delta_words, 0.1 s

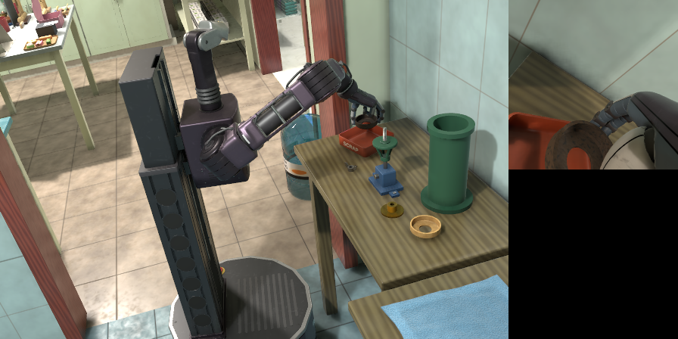R 237 770 1439, 0 100 0, 100 0 -3, 63, tips 12 0 105, 20 76 105, 5 76 105, -8 35 47, -18 35 43. Base. Camera 856, -8 53 85, 99 15 0

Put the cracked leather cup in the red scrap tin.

R right 1 down 4 cw 2 close 15t500510501i499494501m500495500r500500500l500499501 B500500500
